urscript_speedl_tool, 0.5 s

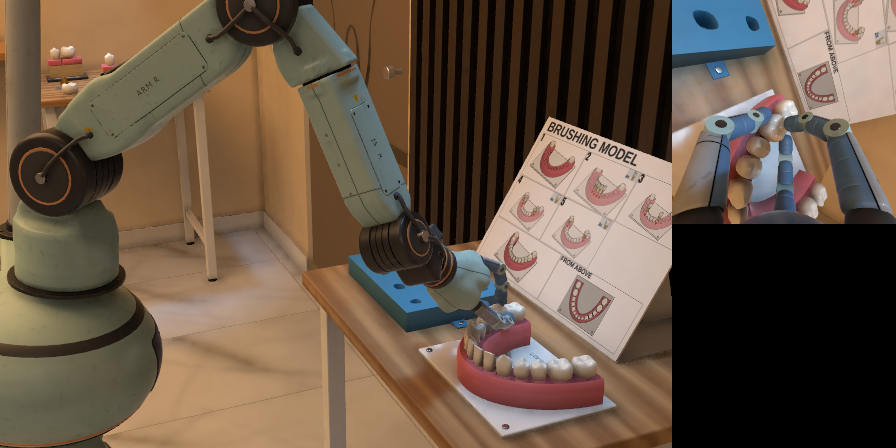R 231 578 1143, 64 60 47, 76 -39 -53, 24, tips 0 -25 147, 7 4 140, -22 15 148. Base. Camera 658, -1 36 93, 100 2 0

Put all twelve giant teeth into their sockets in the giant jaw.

speedl(in_tool([0.104, 0.036, -0.155, 0.00, 0.00, 0.00]), a=5)
rq_move(157)
set_thumb([0.000, -0.019, -0.002])
set_index([0.039, 0.024, 0.012])
set_middle([-0.014, 0.005, -0.002])
set_base([0.000, 0.000, 0.000])
